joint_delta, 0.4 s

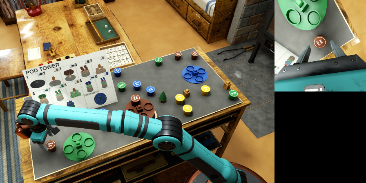R joints -51 35 52 0 93 0, 644 720 90, 0 0 -100, -78 63 0, 68. Camera -93 673 1097, 57 -35 -75, -55 -84 -2

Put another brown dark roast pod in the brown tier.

R501494548500459499500
